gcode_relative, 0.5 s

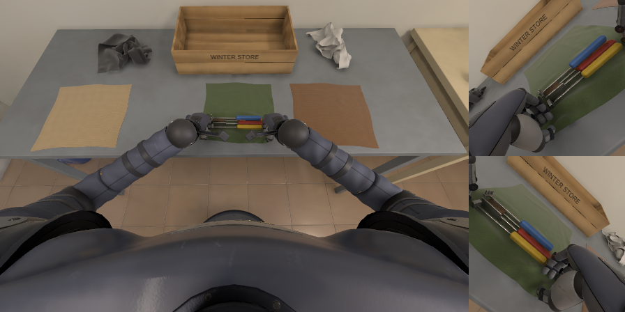R 454 -119 15, 4 0 -100, 99 9 4, 21, tips 15 31 124, 21 67 126, 4 67 126, -13 67 122, -28 69 109. L 456 105 13, 4 0 -100, -99 11 -4, 10, tips 16 -39 122, 21 -63 124, 4 -66 124, -13 -63 122, -28 -65 109. Base. Head 0 66. Camera 108 0 597, 41 0 -91, 0 -100 0

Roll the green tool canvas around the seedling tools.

T1 G91 G1 X1.0 Y0.4 Z3.7 A0.1 B-0.2 C0.0 S31.3
T1 M100 (thumb) 0.5 -3.5 -0.4
T1 M100 (index) 0.0 -1.5 -0.4
T2 G91 G1 X0.2 Y0.0 Z2.0 A0.0 B0.0 C0.0 S16.4
T2 M100 (thumb) -0.6 1.0 0.0
T2 M100 (middle) 0.0 -0.4 0.9
T2 M100 (ring) 0.0 1.4 0.0
T2 M100 (little) -0.1 1.7 0.0
